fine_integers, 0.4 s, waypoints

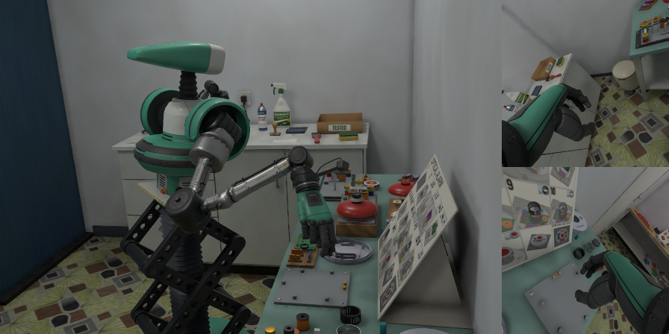R 69 -664 113, 1 1 -100, -35 -94 -1, 33, tips 15 23 124, 24 71 125, 7 71 125, -10 40 66, -22 39 59. L 431 365 192, 0 0 -100, -100 9 0, 30, tips 15 -24 125, 24 -69 126, 6 -69 125, -10 -41 66, -21 -39 59. Base. Camera -628 -1562 648, 48 83 -28, 86 -51 -7
6934,-66421,11296,-30799,5584,-148,3283,1533,2301,12440,2398,7079,12500,653,7088,12503,-1008,3988,6622,-2177,3887,5930,43058,36484,19223,-21140,23187,42,3016,1518,-2415,12453,2417,-6932,12601,645,-6930,12548,-1008,-4071,6557,-2100,-3927,5922,0,0,0

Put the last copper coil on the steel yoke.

-6125,-76170,8301,-29302,11473,-98,3226,1547,2296,12437,2396,7084,12498,651,7093,12499,-1013,3981,6625,-2151,3884,5926,43068,36460,19237,-21137,23184,47,3020,1503,-2409,12451,2418,-6926,12603,648,-6924,12552,-1017,-4067,6540,-2136,-3927,5854,2,8,1
